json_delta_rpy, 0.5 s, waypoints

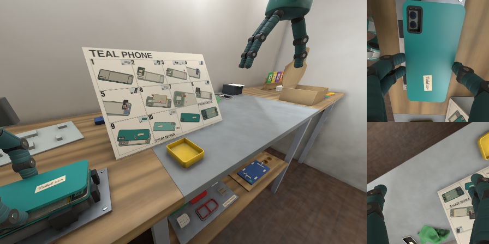R 510 -282 232, 0 0 -100, 0 100 0, 126, tips 0 -75 146, 12 74 147, -12 74 147. L 342 208 59, 1 0 -100, 90 44 1, 70, tips 0 46 145, 12 -40 147, -12 -41 146. Base. Camera 198 -12 225, 90 -12 -43, -13 -99 0

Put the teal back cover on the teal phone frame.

{"right": {"position": {"x": -0.5, "y": 0.0, "z": -0.7}, "rotation": {"roll": 0.0, "pitch": -0.2, "yaw": 0.0}}, "left": {"position": {"x": -4.2, "y": -1.5, "z": -12.0}, "rotation": {"roll": 0.0, "pitch": 0.1, "yaw": -0.6}, "grip": 0.43, "thumb": {"thumb_x": 0.0, "thumb_y": -9.3, "thumb_z": -0.7}, "index": {"index_x": 0.0, "index_y": 9.4, "index_z": -0.9}, "middle": {"middle_x": 0.0, "middle_y": 6.1, "middle_z": -0.6}}, "base": {"forward": 0.3, "left": 0.4, "turn_left": 0.0}}
